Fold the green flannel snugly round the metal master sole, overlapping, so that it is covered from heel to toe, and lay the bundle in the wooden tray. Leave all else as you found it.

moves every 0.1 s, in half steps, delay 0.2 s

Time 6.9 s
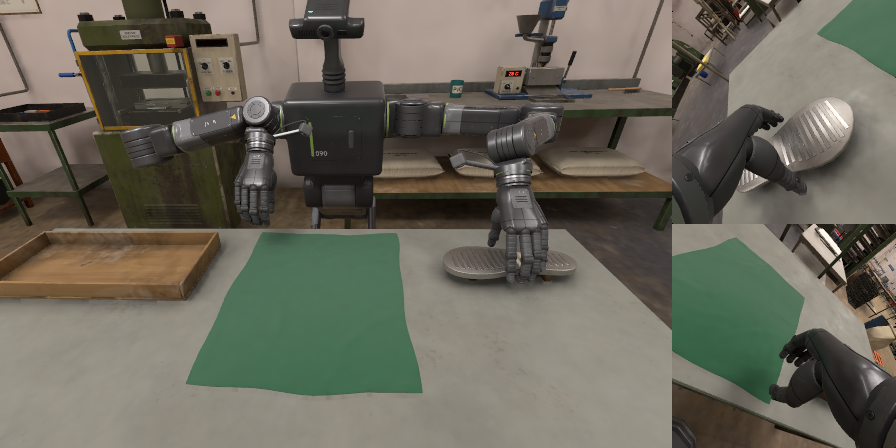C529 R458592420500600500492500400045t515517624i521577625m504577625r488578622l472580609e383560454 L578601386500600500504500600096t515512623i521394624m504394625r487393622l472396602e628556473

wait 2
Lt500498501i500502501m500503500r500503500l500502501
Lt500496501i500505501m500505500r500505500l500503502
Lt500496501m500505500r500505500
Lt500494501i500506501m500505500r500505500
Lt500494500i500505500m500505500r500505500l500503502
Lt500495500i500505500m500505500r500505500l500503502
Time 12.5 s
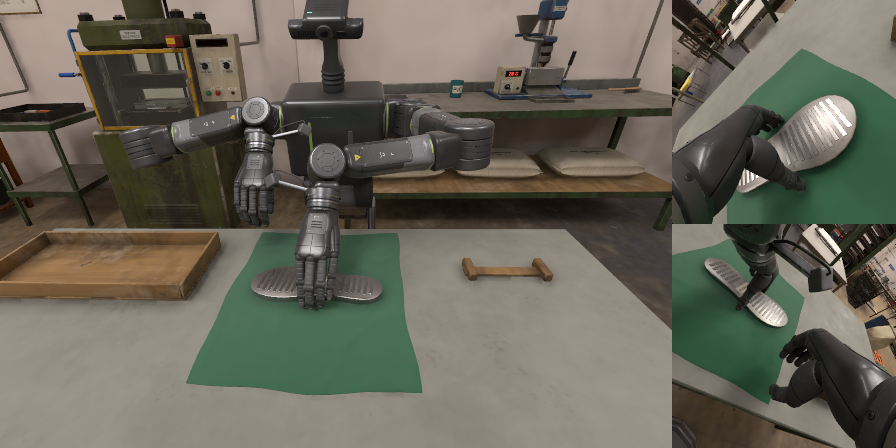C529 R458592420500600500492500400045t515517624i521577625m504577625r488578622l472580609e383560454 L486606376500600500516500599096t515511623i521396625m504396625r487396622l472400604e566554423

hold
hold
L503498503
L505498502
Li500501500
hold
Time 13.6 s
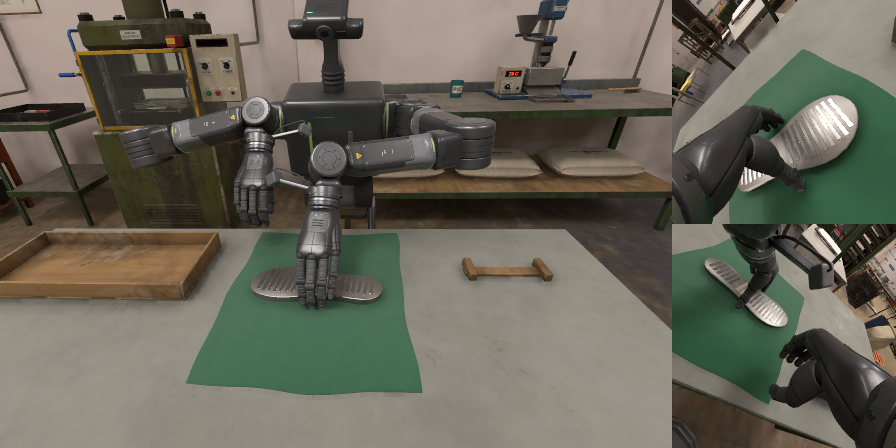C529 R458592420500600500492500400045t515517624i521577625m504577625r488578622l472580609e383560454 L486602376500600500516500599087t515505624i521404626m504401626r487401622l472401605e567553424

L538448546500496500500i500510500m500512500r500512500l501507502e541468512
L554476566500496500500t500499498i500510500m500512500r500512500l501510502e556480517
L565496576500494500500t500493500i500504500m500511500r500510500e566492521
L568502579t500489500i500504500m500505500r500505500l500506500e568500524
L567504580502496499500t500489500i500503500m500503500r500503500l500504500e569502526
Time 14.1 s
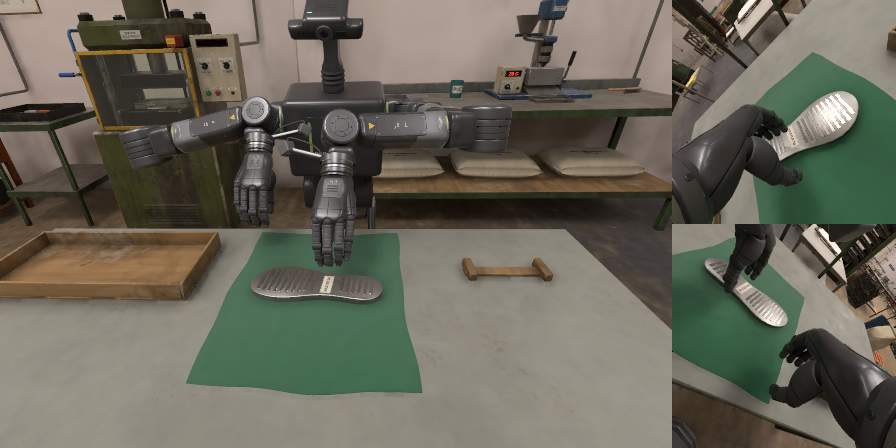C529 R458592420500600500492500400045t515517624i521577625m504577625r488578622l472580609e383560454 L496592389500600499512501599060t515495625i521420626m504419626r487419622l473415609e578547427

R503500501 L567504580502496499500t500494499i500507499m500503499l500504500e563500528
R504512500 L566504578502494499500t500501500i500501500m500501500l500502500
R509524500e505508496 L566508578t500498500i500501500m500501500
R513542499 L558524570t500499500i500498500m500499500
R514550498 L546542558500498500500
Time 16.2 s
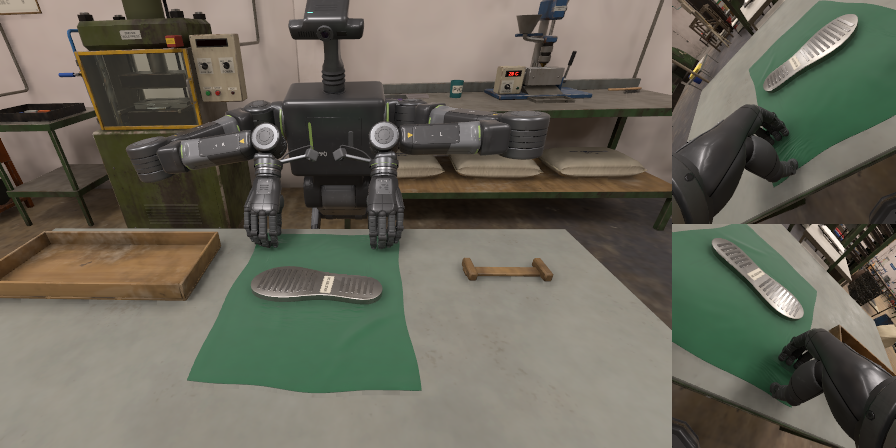C529 R461606420500600500492500400035t515520624i521570625m504571625r488570622l472572609e384568453 L520606416500600500507500600037t515480624i521427625m504428625r487431622l473428609e601555438

R499506503i500495500m500495500r500495500l500495500 L502506504t500496500i500505500m500504500r500506500l500505500
Rt500505500i500495500m500494500r500495500l500495500 Lt500496500i500506500m500504500r500506500l500505500
Rt500505500i500495500m500494500r500495500l500495500 Lt500496500i500506499m500504500r500506500l500505500
Rt500505500i500495500m500494500r500495500l500494500 Lt500496500i500507499m500504500r500506500l500505500
Rt500505500i500495500m500494500r500495500l500494500 Lt500496500m500504500r500506500l500505500
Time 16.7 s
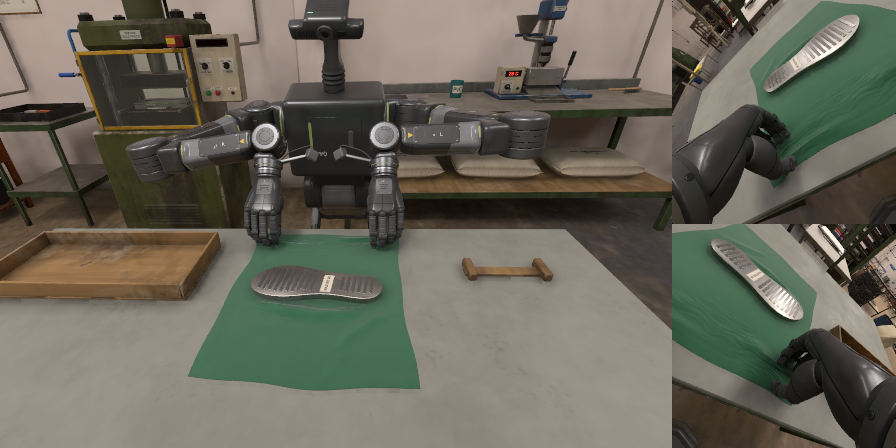C529 R461606420500600500492500400025t515524624i521562625m504565626r488563622l472565609e385568453 L520606416500600499507501600028t515475624i521431626m504434625r487440622l473435609e601555438

R499504503t500505500i500495500m500494500r500494500l500494500 Lt500495500i500505500m500504500r500506500l500505500
R499506503t500506500i500494500m500494500r500494500l501494500 Lt500495500i500505500m500504500r500506500l500505500
Rt500506500i500494500m500494500r500494500l501494500 Lt500495500m500504500r500506500l500505500
Rt500506500i500494500m500494500r500494500l500494500 Lt500495500i500505500m500504500r500506499l500505500
Rt500506500i500494499m500494499r500494500l500494500 Lt500495500i500506500m500504500l500505500
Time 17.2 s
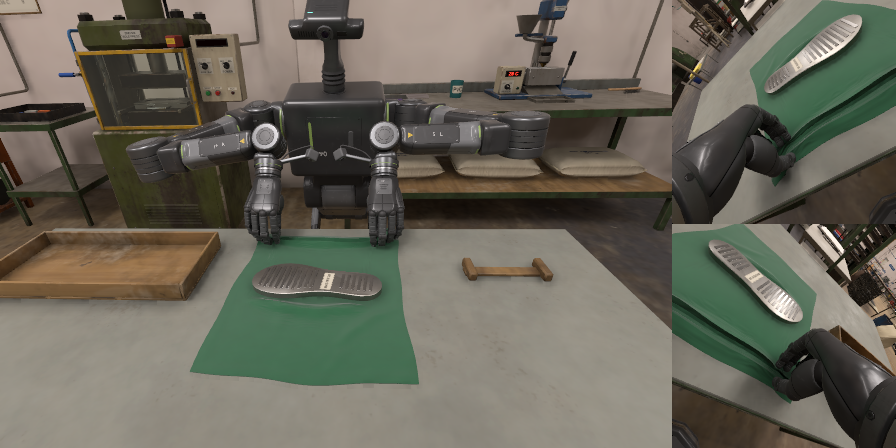C529 R461606419500600499492499400011t515531625i521555626m504558626r488554622l472555610e385568453 L520606416500600500507501600016t515469624i521437626m504440625r487449622l472443609e601555438

Rt500506500i500494499m500494500r500495500 Lt500495500m500504500l500505500
Rt500506500i500495499m500494500 Lt500495500i500506499m500505500r500501500l500505500
Rt500506500m500494500 L500508504t500495500i500507499m500505500
Rt501508497i499496498m500497498 Lt500495500m500505500
Rt503524491i498488495m500493496 Lt500495500i500505500m500505500
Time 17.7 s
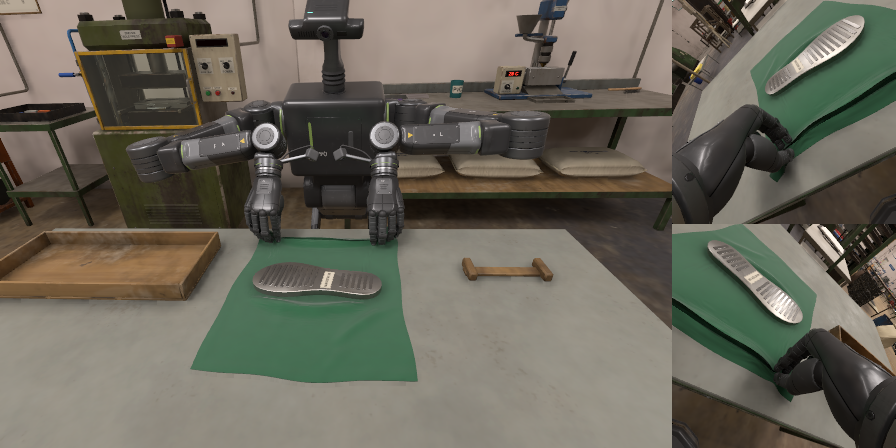C529 R461606420500600499492499400000t515536625i521548625m504551626r488548622l472550610e385568453 L520606416500600499507501600003t515463624i521443626m504447625r487453621l472450609e601555438

R498506501t505537482i497481491m501490494 Lt500494500i500501500m500505500
Rt506540479i498479489m501489494 Lt501492498i500505499m500502499
Rm501490495 L502508504t502477491i499513495m501507497
R499506503 L502506504t504464482i498521491m501510494
Rt507535480i497482490 Lt505461478i498523489m501512493
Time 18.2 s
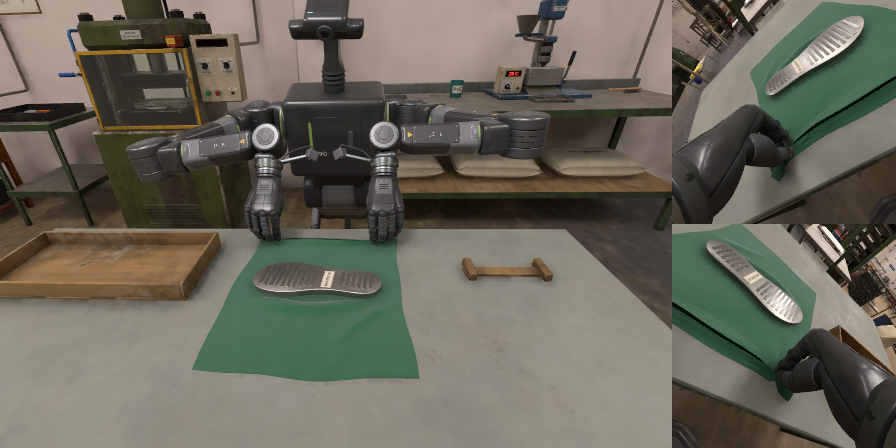C529 R461606420500600499492499400000t513542624i521545624m505548625r488547622l472549610e385568453 L520606416500600499507501600000t516460625i521445626m504449626r487453622l472451609e601555438

hold
R497506503 Lm502511494
Li498524489m503510495
hold
hold
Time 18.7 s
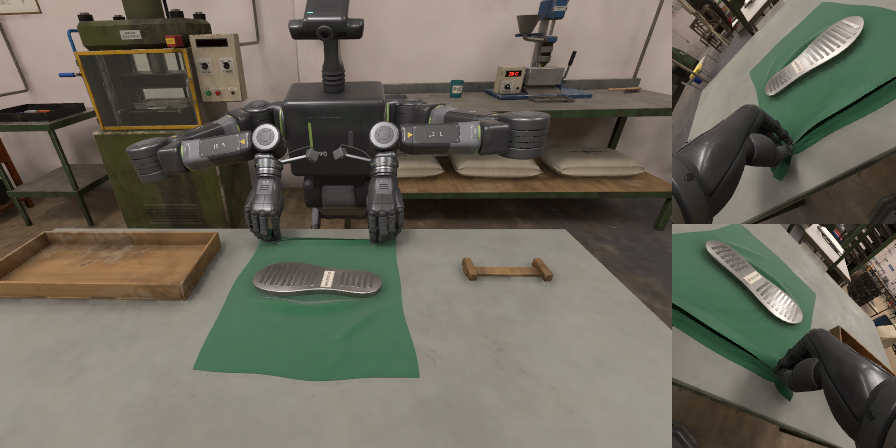C529 R461606419500600499492499400000t512545623i521546624m503548625r488547622l472549610e385568453 L520606416500600499507501600000t516458624i521444626m504451625r487453622l472451609e601555438

hold
R499486503t507531482i497482490
R497474503t505519491i499494497m501498498r499506501l498506501
R499464503t503493500i500511501m501513500r499516501l498517501
R499468503t503476502i500521501m499521500r499524500l500524500
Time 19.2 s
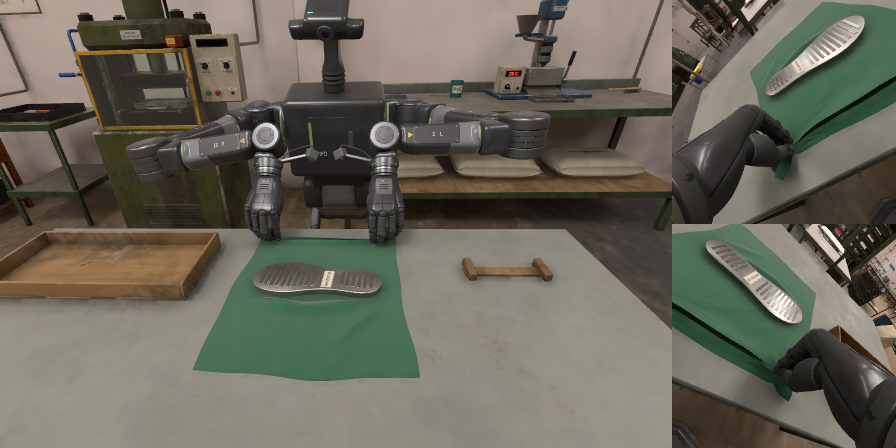C529 R461604420500600500492500400000t512546622i522547624m503549625r487548622l472550610e385567452 L520606416500600499507501600000t517458625i522445626m506451625r487453622l472451609e601555438

R501478502t502474502i499523500m500520501r500517499
Ri499517500m501514500r501508499l501509499
Ri499510500m501508500r501507499l501506499
Rt500497500i500504500
hold
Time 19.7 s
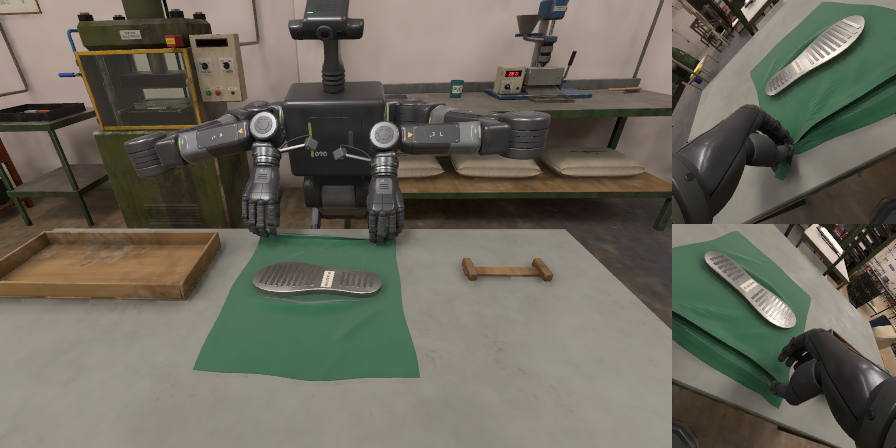C529 R461600420500600500492500400036t515521624i521572625m504572625r487570622l472574610e385565452 L520606416500600499507501600000t517458625i522445626m506451625r487453622l472451609e601554438

hold
hold
R503500501
hold
hold
hold
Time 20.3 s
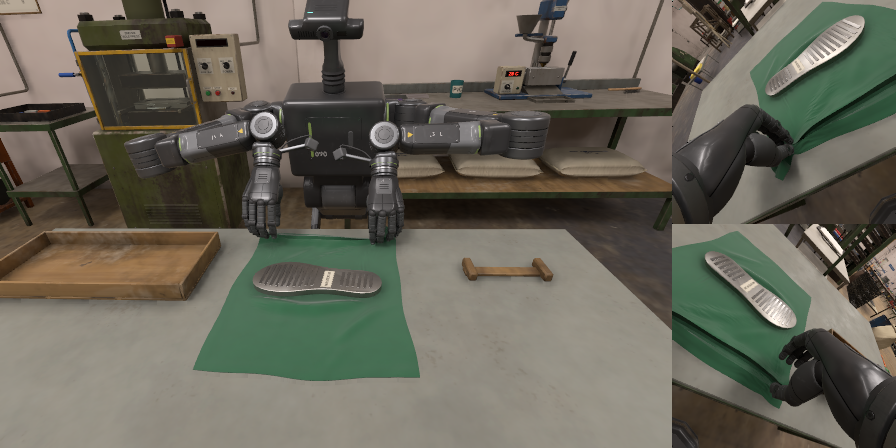C529 R461600420500600500492500400040t515519624i521574625m504574625r487575621l472577609e385565452 L520606416500600499507501600000t517458625i522445626m506451625r487453622l472451609e601554438

R501510502
R501520502
R501526502
R500522500
R500520500
R498516501
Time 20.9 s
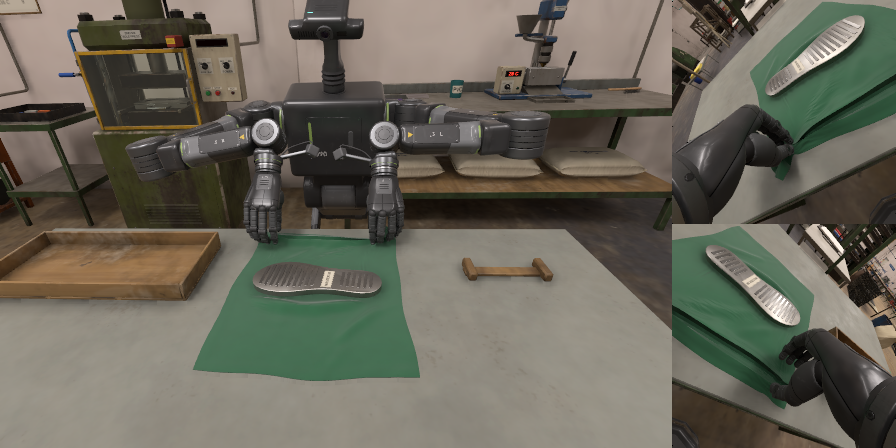C529 R461604420500600500492500400040t515519624i521574625m504574625r487575621l472577609e385568452 L520606416500600499507501600000t517458625i522445626m506451625r487453622l472451609e601554438

hold
R499506503
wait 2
R500506500t500505500i500495500m500495500r500495500l500495500
R499506498
R499506494m500495500l500495500
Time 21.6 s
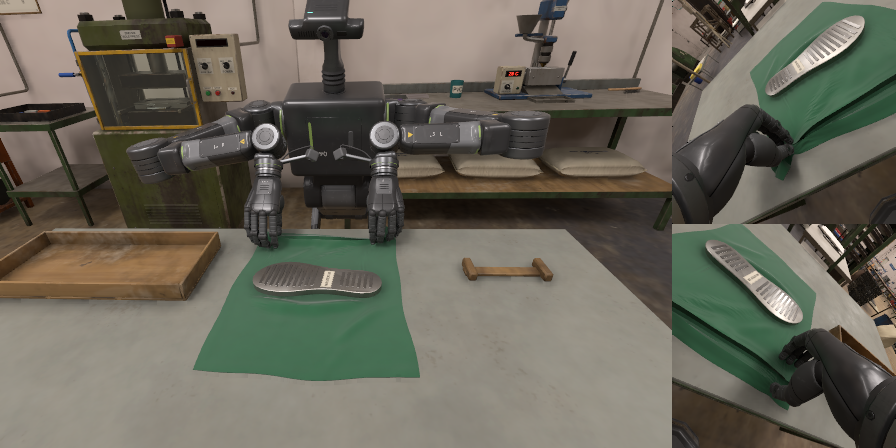C529 R461606419500600500492500400040t515519624i521574625m504574625r487575621l472577609e385568452 L520606416500600499507501600000t517458624i522445626m506451625r487453622l472451609e601555438

R499506492t500505500i500495500m500495500r500495500l500495500
R499506494i500495500m500495500l500495500
R499506494i500495500m500495500r500495500l500495500
R499506492t501504500i500495500m500495500r500495500l500495500
R499506492t501504500i500495500m500495500l500495500
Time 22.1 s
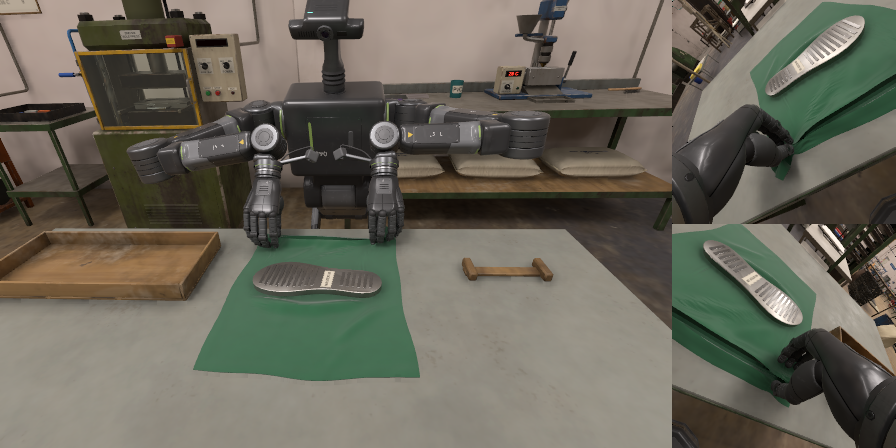C529 R461606418500600500492500400027t514524624i521566625m504566625r487567621l472568609e385569452 L520606416500600499507501600000t517458624i522445626m506451625r487453622l472451609e601555438

R499506494t501504500i500495500m500495500r500495500l500495500
R499506494t500505500i500495500m500495500r500495500l500495500
R498506495i500495500m500495500r500495500l500495500
R498508496t500505500i500495500m500495500r500495500l500495500
Rt500505500i500495500m500495500r500495500l501495500
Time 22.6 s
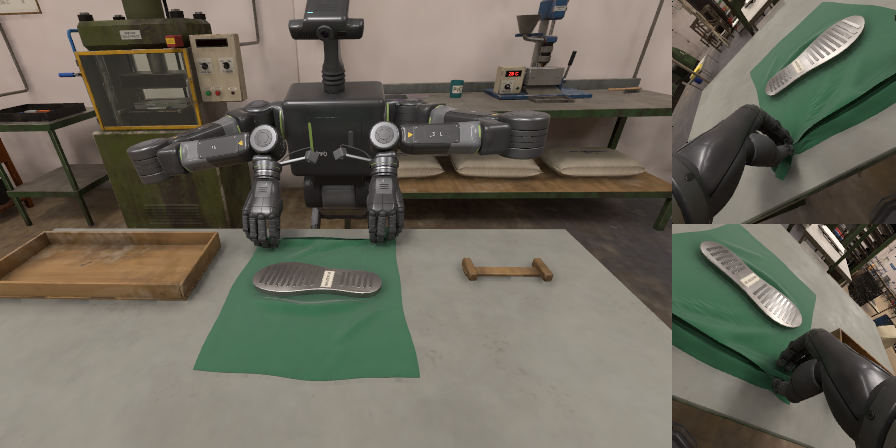C529 R461606416500600500492500400015t515528624i521558625m504558625r487560621l472561609e385569452 L520606416500600499507501600000t517458624i522445626m506451625r487453622l472451609e601555438

Rt501505500i500495500m500495500r500495500l501495500
Rt501505500i500495500m500495500r500495500l500495500
Rt501505500i500494499m500495500r500495500l500495500
R499508503t501504500i500494499m500494500r500495500l500495500
Rt502515496i499491497m501495498r500495500
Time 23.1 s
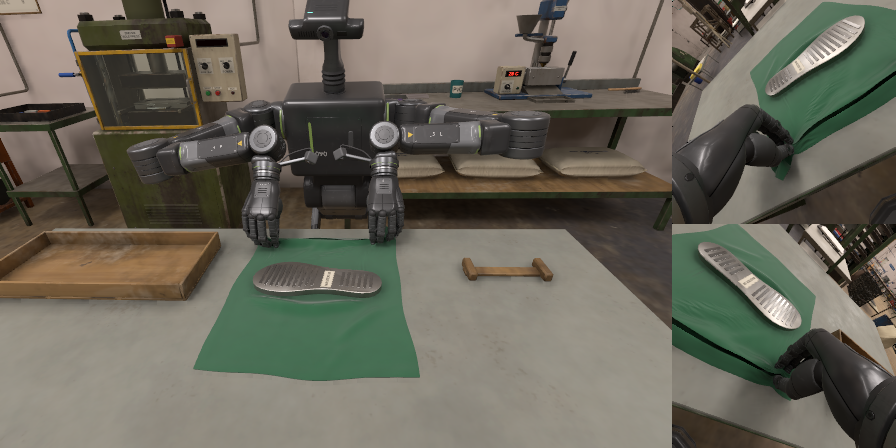C529 R461606415500600499492500400005t514532625i521552626m504552626r487553622l472553609e385569452 L520606416500600499507501600000t517458624i522445626m506451625r487453622l472451609e601555438

Rt504530488i498483493m501492495
Rt506541480i497478489m501489493
Rm501489494
hold
hold
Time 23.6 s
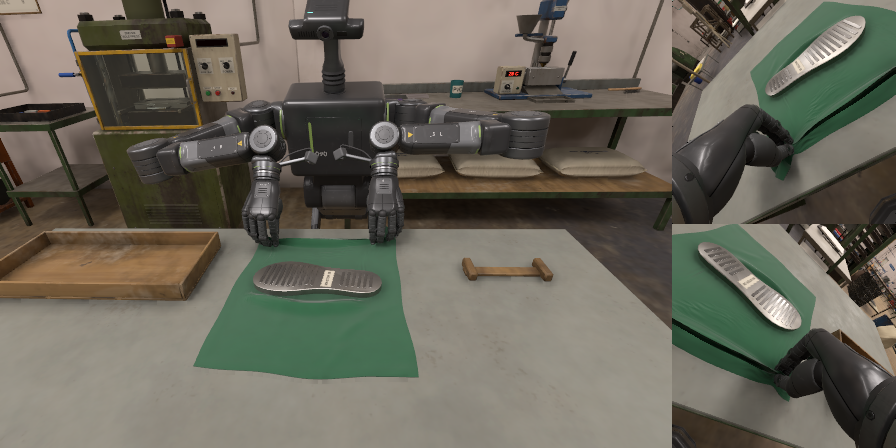C529 R461606415500600500492500400000t514535624i520549625m506549625r487547622l472549609e385569452 L520606416500600499507501600000t517458624i522445626m506451625r487453622l472451609e601555438

hold
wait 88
R499500503 L498494501
R500492500 L499480498
R499480498 L498458490
R501466497 L497440484
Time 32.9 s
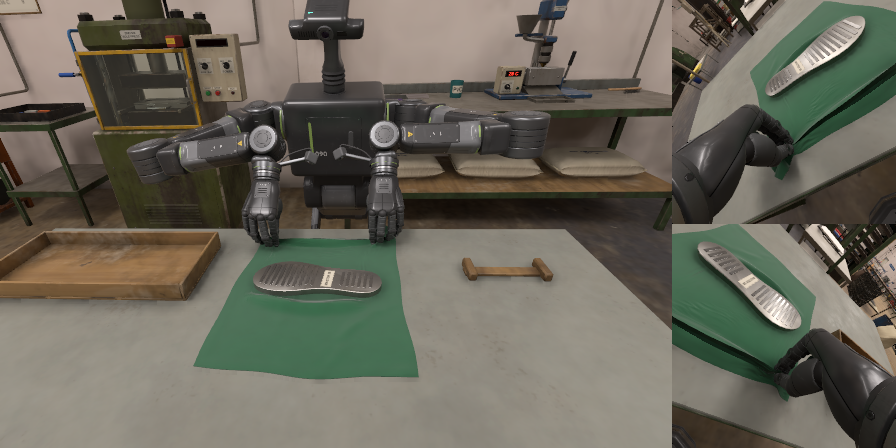C529 R461606415500600500492500400000t514535624i521549625m507549626r487547622l472549609e385568452 L520604416500600500507500600000t517457624i522445626m506451625r487453622l472451609e601554438

R501456493 L495424469
R501450482 L495420456
R498452466 L494424439e488462499
R498454452 L494434428
R499464444 L492450418
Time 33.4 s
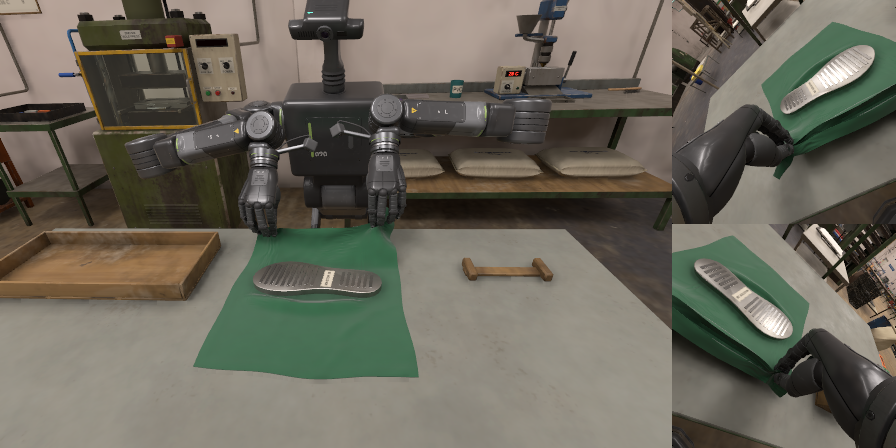C529 R461595410500600500492500400000t514536624i521549625m507549625r487547622l472549609e386563450 L519587406500600500507500600000t517457624i522445626m506451625r487453622l472451609e599545438

R499474439 L491466412
R497488435 L493484407
R496496434e512496488 L493502407e469506481
R495508434e513500490 L493520407e469512479
R494518439 L493536411e466522478
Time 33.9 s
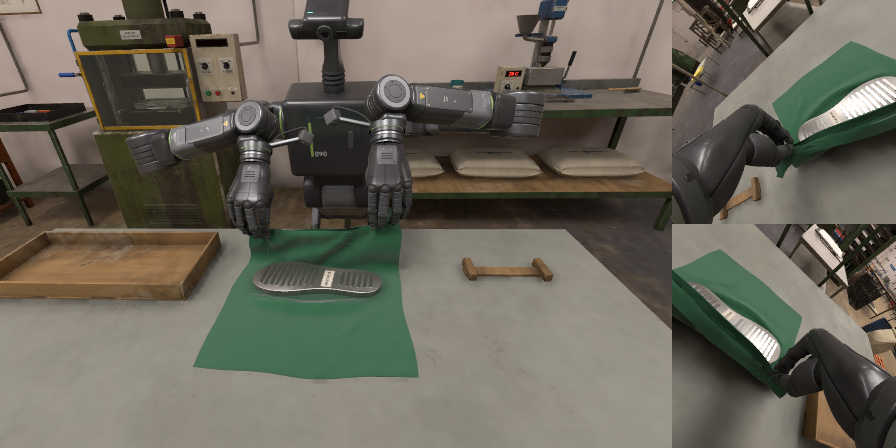C529 R460590394500600500492500400000t514536624i521549625m507549625r487547622l472549609e390561447 L516580383500600501508499600000t517457624i522445626m506451625r487453622l472451609e593544434

R497526451 L495552421e469532479
R498528461 L496564434e471538480
R498524472 L497562451e478534486
R498520481 L498554466e484528490
R498516486 L499538478
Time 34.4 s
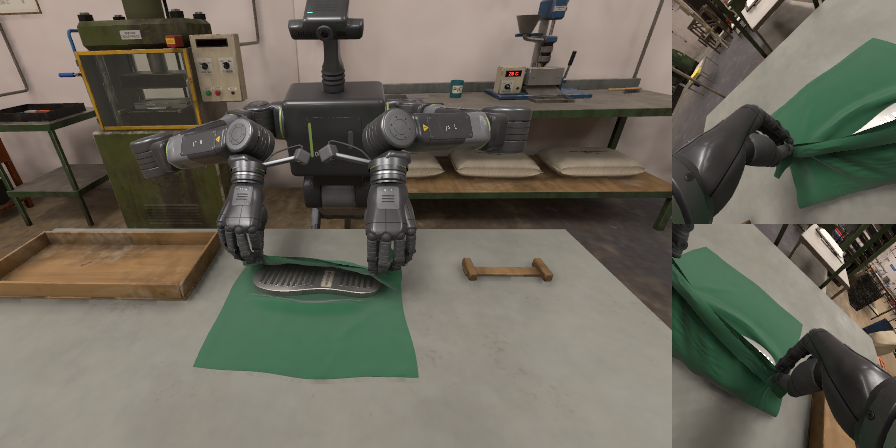C529 R459596382500600500492500400000t514536624i521549625m507549625r487547622l472549609e393563445 L515593364500600501508499600000t517457624i522445626m506451625r487453622l472451609e585550429

R500514489 L501530487
R499506494 L500514491
R500502500
hold
hold
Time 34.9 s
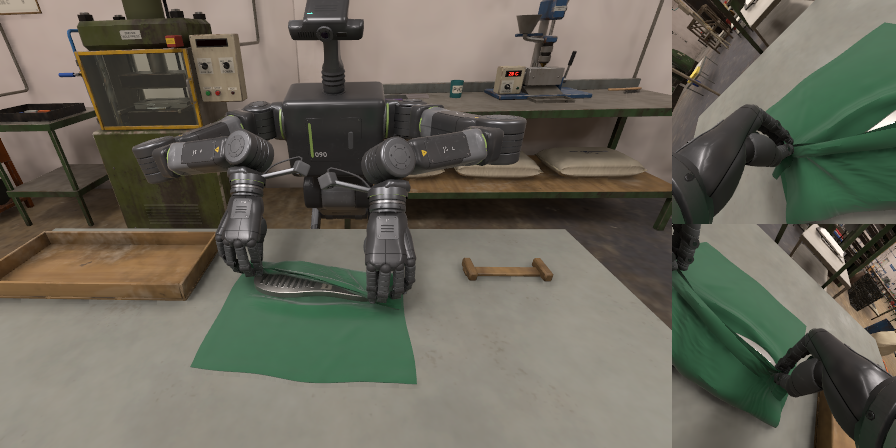C529 R459599379500600500492500400000t514536624i521549625m507549625r487547622l472549609e394565444 L514599360500600500508500600000t517457624i522445626m506451625r487453622l472451609e583554428

hold
R499498498t505533484i498482492m498491495r500503500l499502500 L502498499t502468483i497519491m499508495r500498501l499498500
R498496496t502514494i500501499m498505499r499511501l498511502 L501498497t500490494i499503497m498494499r500492501l498489502
R500496496t501490500i500522502m498519501r499522501l498523501 L500498496t497518500i498485499m498477500r499475501l499477501
R500496496t501480501i500527500m499523501r500524501l500526500 L498496496t499534504i496472502m499472502r500470501l501475500
R500496496t501475501i499526498m500519499r501516500l502518499 L498496496i498480501m500478502r501479500
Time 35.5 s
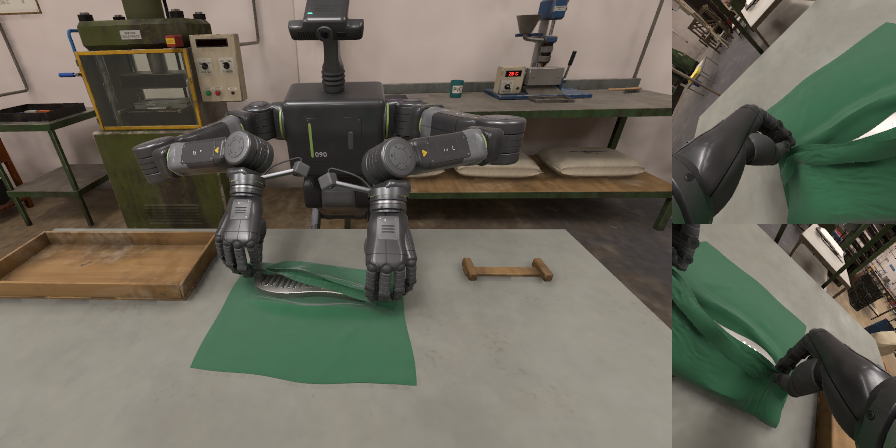C529 R459599378500600500492500400001t514537624i521552626m505552625r487553622l471555610e394565444 L515599359500600500507500600000t516449620i525447625m505450623r487448622l471445610e583554428

R499496494t500485500i500513498m500513499r501509499l501509499 L498492496t500518501i499489500m500489500r501491499
R501496482t500495499i500504499r500506499l501505499 L499482494i499497499r500498498l501495499
R500496465t500501500r500505499 L501470487r500499499
R497494444 L499466470
R494494428 L500468452
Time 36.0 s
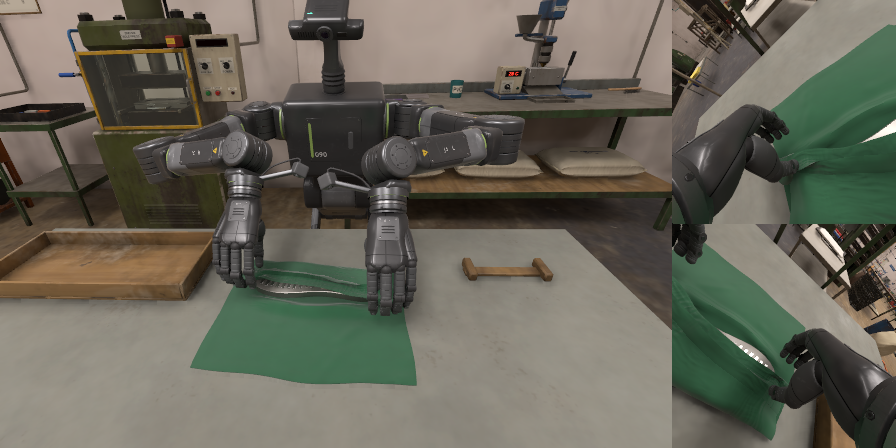C529 R459599375500600500492500400047t515515624i521578625m504577625r487576622l472579610e396565443 L514597358500600500507500600045t515483625i521423626m504423625r487423622l472422610e582553428

R493494417e543488474 L497482435
R490492415 L498498428
R489488413 L498516428
R488492415 L500530436
R490510430 L501544458
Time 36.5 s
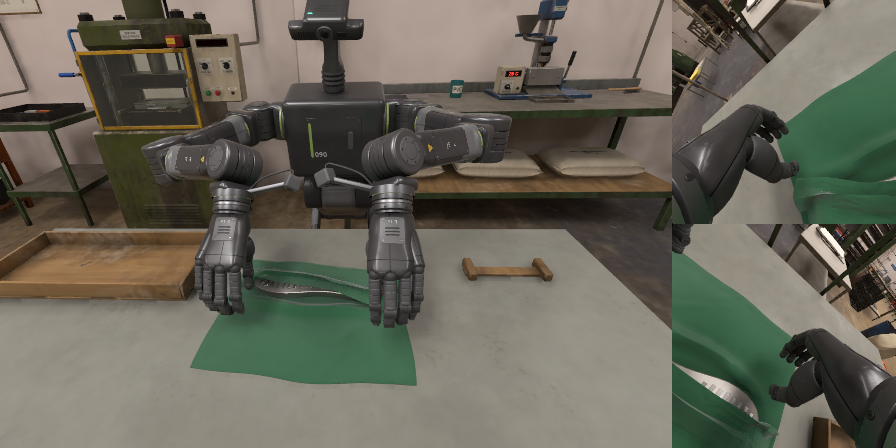C529 R457598355500600500492500400046t515517624i521578625m504578625r487578621l472580609e407562437 L514593343500600501508499600046t515484625i521423625m504422625r488422622l473420609e569553424

R494530448 L501550482e479522496
R497538473 L501544497
R499532492 L501530502
R501528502 L500522504
R501522502 L500518504
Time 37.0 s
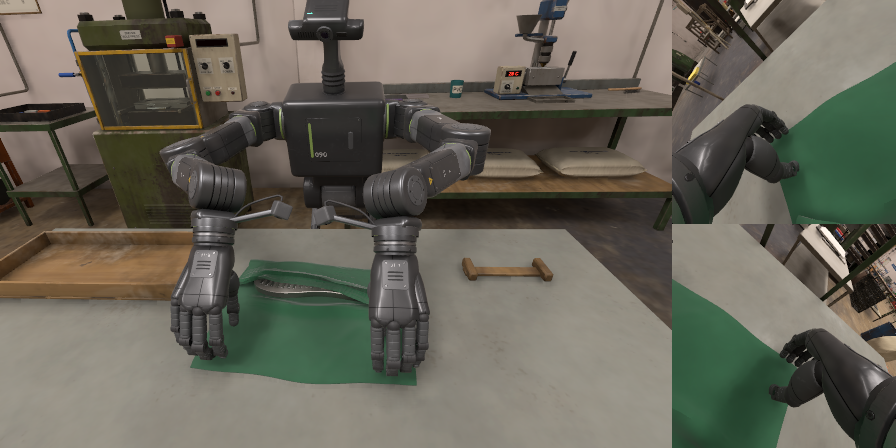C529 R455603341500600500492500400046t515517624i521578625m504578625r487578621l472580609e416564433 L514604335500600500508500600046t515484625i521423625m504422625r488422622l473420609e564557423

R501512502 L501510502
L501510502
hold
hold
Rt500505500i500496500m500496500r500495500l500495500 Lt500494500i500505500m500505500r500505500l500505500
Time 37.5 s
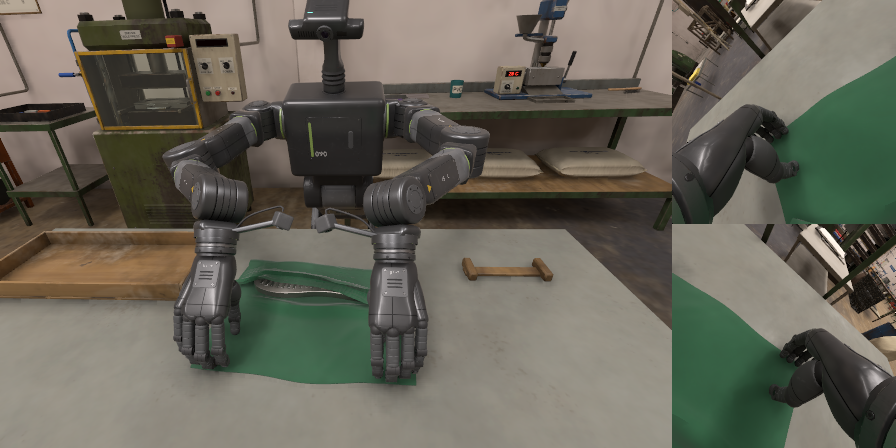C529 R455606341500600499492499400046t515517624i521578625m504578625r487578621l472580609e416566433 L514606335500600499508501600046t515484624i521423625m504422625r488422622l473420609e564558423

hold
Rm500496500r500495500l500495500 Lr500505500l500505500
Rt501505500i500496500m500496500r500495500l500495500 Lt500495500i500505500m500504500r500505500l500505500
Rm500496500r500495500l500495500 Lt500495500m500504500r500505500l500505500
Ri500497500m500496500r500495500l500495500 Li500504500m500504500r500505500l500505500
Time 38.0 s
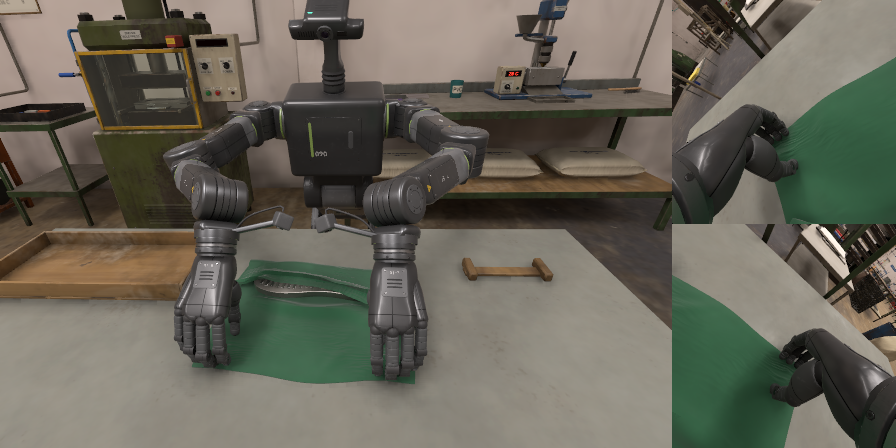C529 R455606341500600500492500400040t514519624i521574625m504574625r487573621l472575609e417566433 L514606335500600500508500600039t515480624i521427625m504427625r488428622l473425609e563559423

Rt500504500i500497500m500496500r500495500l501495500 Lt500495500i500504500m500504500r500505500l500505500
Rt500504500i500497500m500496500r500495500l501495500 Lt501494500i500504500m500504500r500505500l500505500
Rt500505500i500497500m500496500r500495500l500495500 Li500504500m500504500r500505500l500505500
Rt501505500i500497500m500496500r500495500l500495500 Lt501493499i500504500m500504500r500505500l500505500
Rt501505500i500497500m500496500r500495500l500495500 Lt500493499i500504500m500504500r500505500l500505500
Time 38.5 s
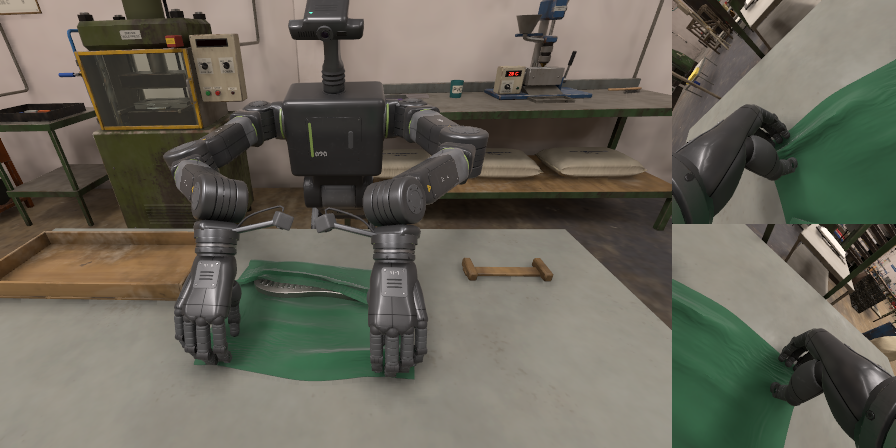C529 R455606341500600500492500400032t514521624i521569625m504567625r487565621l473567609e417566433 L514606335500600500508500600029t514477625i521433625m504434625r488435622l472433609e563558423

Rt501506500i500497500m500496500r500495500l500495500 Li500504500m500504500r500505500l500505500
Ri500497501m500496501r500495500l500495500 Lt500495500i500504500m500504500r500505500l500505500
Rt501506500i500497501m500496501r500495500l500495500 Lt500495500i500504500m500504500r500505500l500505500
Rt501507500i500496500m500495500r500495500l500495500 Lt500495500i500504500m500504500r500505500l500505500
Rt500507500i500494500m500495500r500495500l500495500 Lt500493500i500504501m500504501r500505500l500505500
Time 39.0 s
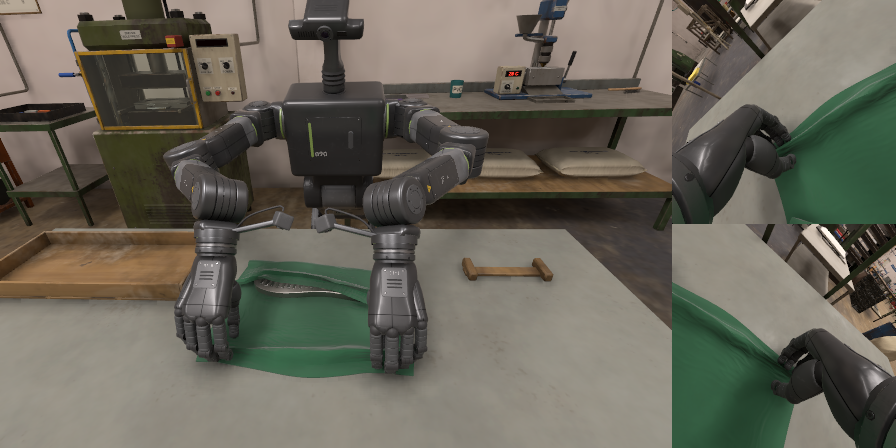C529 R455606341500600500492500400023t515525625i521565625m504562625r487557622l472559609e417566433 L514606335500600500508500600018t515473624i521439625m504440625r488443622l472441609e563559423

Rt500507500i500494500m500495500r500495500l500495500 Li500504500m500504500r500505500l500505500
Rt500502500i500495500m500495500r500495500l500494500 Lt500492499i500505500m500505500r500506500l500506500
Ri500494500m500494500r500495500 Lt500492499i500506500m500505500
Ri500494499m500494499 Lt500497499m500505500l501503500
R496510502i500494500m500494500 Li500505499m500505500
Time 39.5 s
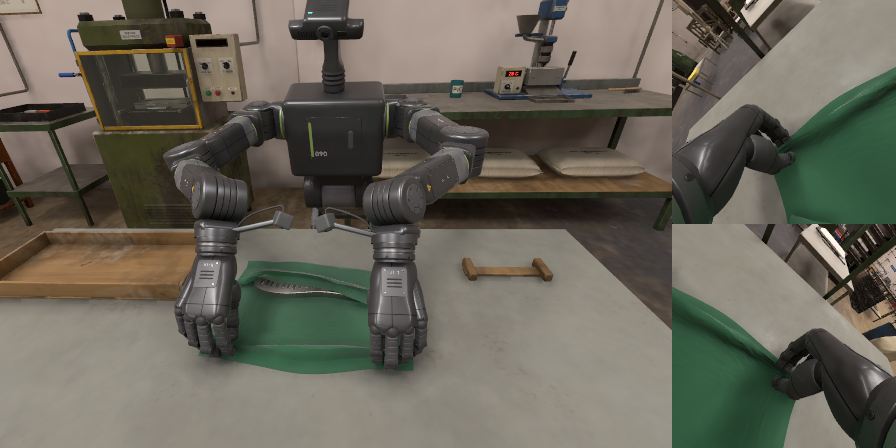C529 R455606341500600499492500400012t515529625i521558626m504555626r487550622l472551609e417566433 L514606335500600500508500600007t515468625i521446625m504446625r487451622l472449609e563558423

Ri500494500m500495500 Li500505499m500505500
Ri500495500 Lt502485496i500507498m500502499
Rt500511498i500495498m500498499 Lt503471489i499513494m500504497
Rt502526492i499489495m500495497 Lt505460480i498519490m501507494
Rt504538484i498484492m501492495 Lm501508495
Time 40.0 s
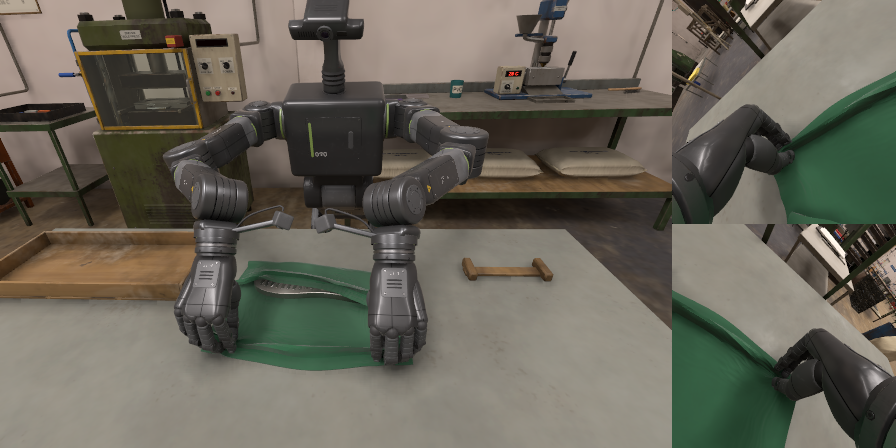C529 R455606341500600499492499400005t515528625i521549625m504547626r487547622l472549609e416566433 L514606335500600500508500600000t515466624i521451625m504452625r488453622l473451609e563558423

Rt504538481i498483491m501491494 Li501520490
R498508501i498482491m500491495 Lm499509495
Lt505463481
Ri497480490
Ri498480490 Lt505463481
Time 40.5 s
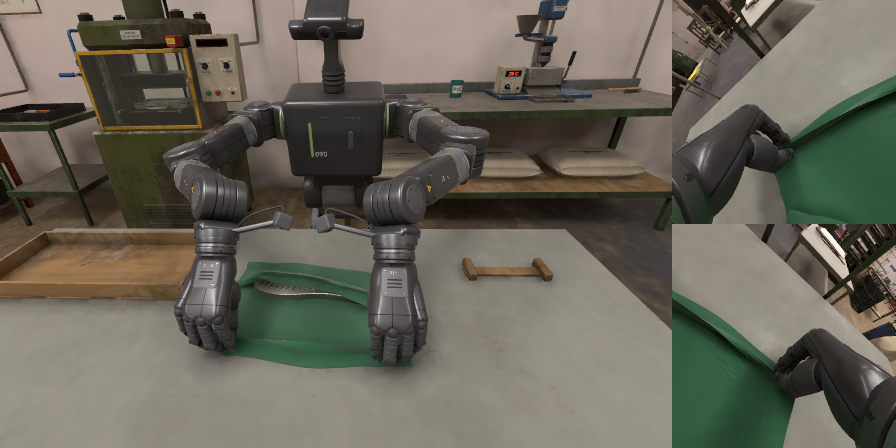C529 R455606341500600499492499400000t516536624i521549625m505545624r487547622l472549609e416566433 L514606335500600500508500600000t515463624i520450625m504451624r488453622l473451609e564559423

Rt504536481 Li498522489m501508496
hold
Lt505463481
hold
R499506503 L501508502
R499498503 L502498504
R499484507 L501484506
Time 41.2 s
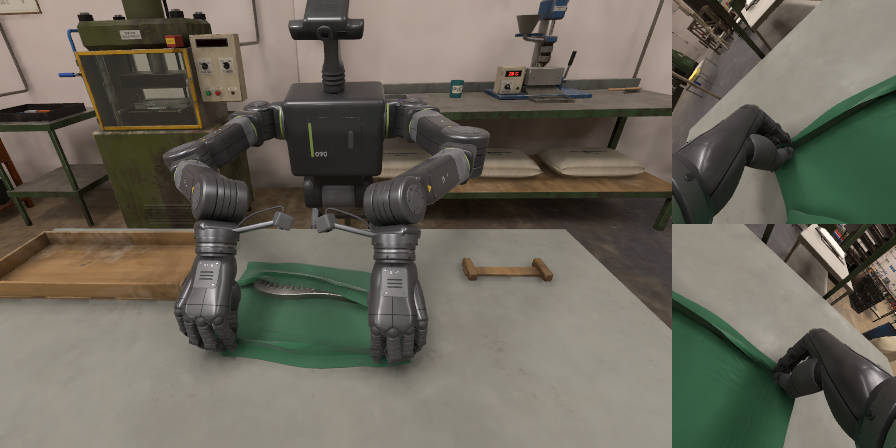C529 R455606341500600499492499400000t516536624i521548625m506545624r487547622l472549609e416566433 L514606335500600499508501600000t516461624i522449626m503454623r488453622l473451609e564558423

R499462513 L501460513
R502438523 L502436523
R504422538 L503420540
R505420550 L503416551
R506426561e468468512 L506422563e542458514
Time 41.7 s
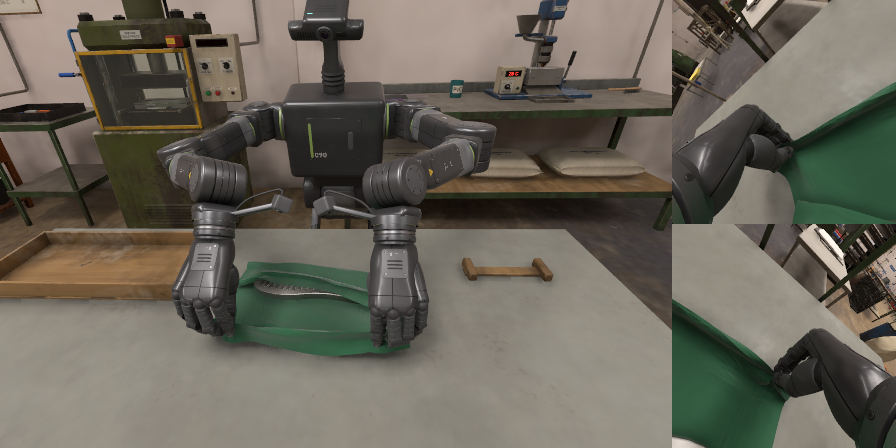C529 R455596345500600499492499400000t516537624i521549625m506545624r487547622l472549609e413562434 L514595339500600500507500600000t516461624i522448626m503454623r488453622l473451609e568553424

R506436572e464472516 L506434572e545462517
R507452583e459482521 L506448585e550470519
R506466592e457492522 L507464593e551482521
R506486596e456502524 L507484598e554490522
R506502596e458508523 L508500600e547498522
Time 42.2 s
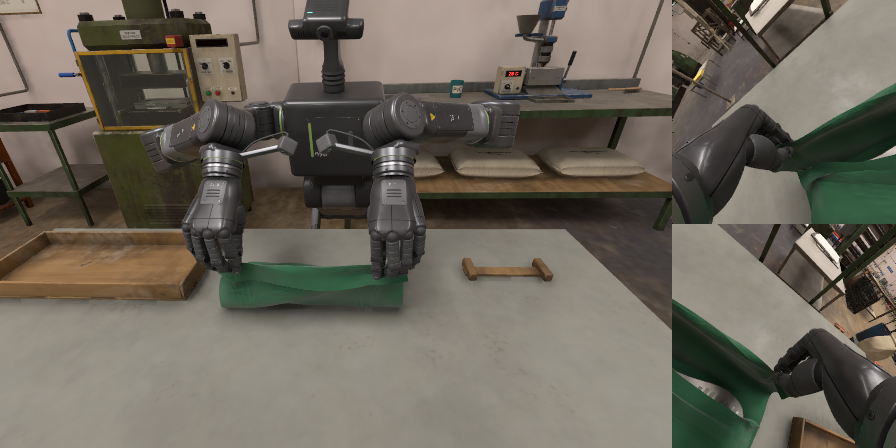C529 R457581363500600499492499400000t516537624i521549625m506545624r487547622l472549609e402556439 L515580358500600499507501600000t516461624i522448626m503454623r488453622l473451609e581544429

R507522593e462516524 L507520598e547506521
R507536589e468522521 L508538591
R508552580e470528522 L506556581
R504562568 L504564568
R503558551 L503560551
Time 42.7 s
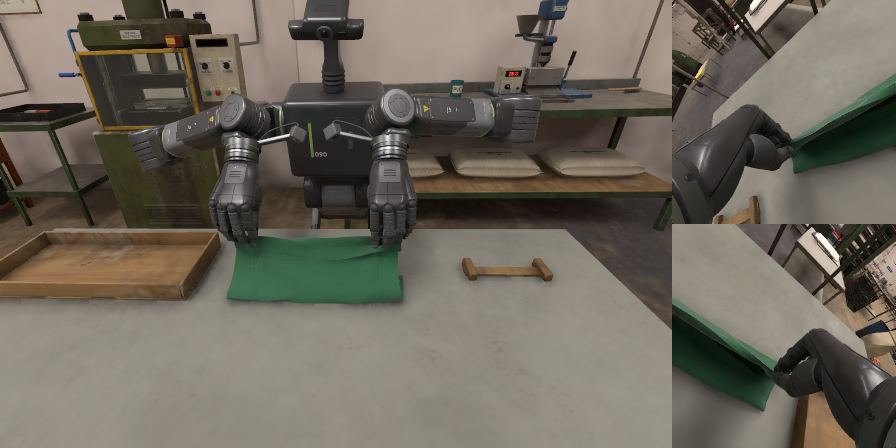C529 R459587386500600499492499400000t516537624i521549625m506545624r487547622l472549609e392560446 L517586381500600499507501600000t516460624i522448626m503454623r488453622l473451609e593546434

R504550538 L504554538
R503538525 L503542525
R502528519 L502530519
R501514513 L500516511
R501504506
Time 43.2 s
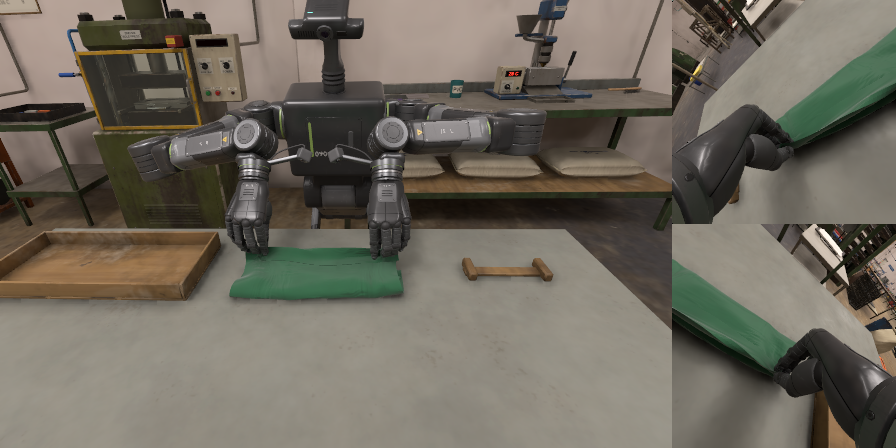C529 R459599395500600499492499400000t516537624i521549625m506545624r487547622l472549609e389566449 L518599390500600500507500600000t516460624i522448626m503454623r488453622l473451609e597552436

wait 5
L499498503
hold
hold
hold
hold
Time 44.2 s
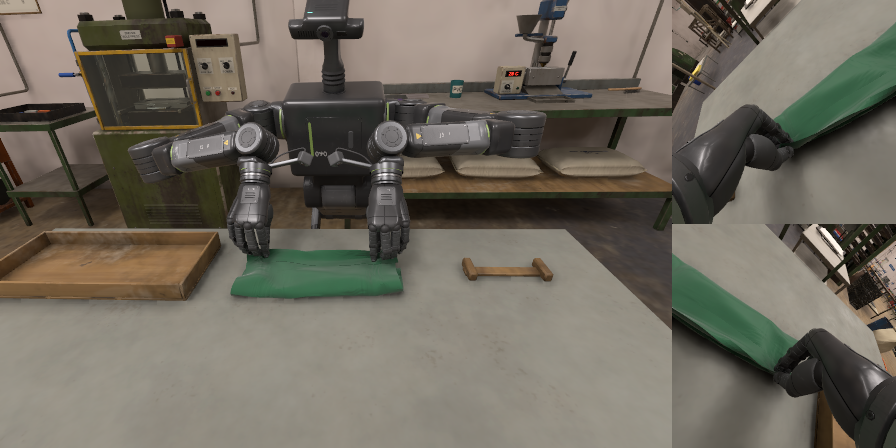C529 R459600396500600500492500400000t516537624i521549625m506545624r487547622l472549609e388567449 L518600390500600500507500600000t516460624i522448626m503454623r488453622l473451609e597553435

R500498504t503530487i498485493m499496497r499505502l499504501 L500498504t503470486i497518492m502502499r499495502l498496501
R501496506t500501501i500513503m498522505r498524505l494520503 L500498509t500500501i500490502m500482505r497479505l494478503
R500496509t499465502i500540503m498547504r499550502l496541499 L500496509t499538503i501462503m498453505r497455504l497458499
R500496509t499450500i500549500m500557501r500552498l499546494 L501496508t499553499i499450499m500444501r499452499l501452492
R501496506t499453498i499540498l503531493 L501496506t500550497i499460497m501457497r502466497l504467491
R501494506t500475496i499524495r502516496l503514494 L501494506t500525495i498477495m502480496r503485497l502487495
R501480506499500498500m500507498l503508496 L501486506500500504500m501494498r502490497l502494497
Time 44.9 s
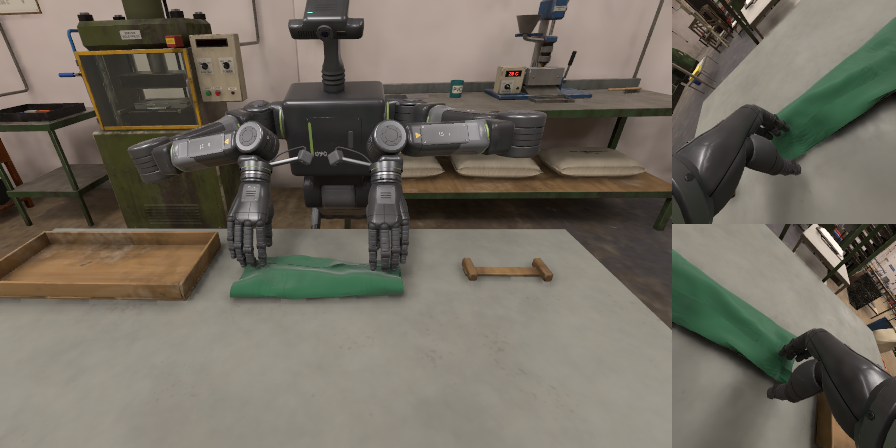C529 R459600397500600500492500400086t515496625i522596627m504599627r486602623l468597606e388566449 L518600392500600500507500600088t515505625i523403627m503400627r485403625l470402606e597553436

R502464504498500496500 L502474504500500509500i499494498
R509450496499500494500 L503464501501502517500l501497498
R519446489498500490500 L503458497502502523500
R534454483497502488500l500502499e522480481 L502460490503502527500
R547468477497502488500 L497466484503502527500
